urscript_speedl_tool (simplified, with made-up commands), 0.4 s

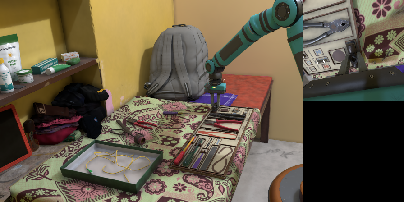R 306 683 1631, 0 100 0, -90 0 43, 22. Base. Camera 725, -3 36 93, 100 8 0

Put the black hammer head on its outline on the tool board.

speedl(in_tool([0.000, -0.001, 0.015, 0.00, 0.00, 0.00]), a=5)
rq_move(255)
set_base([0.000, 0.000, 0.000])
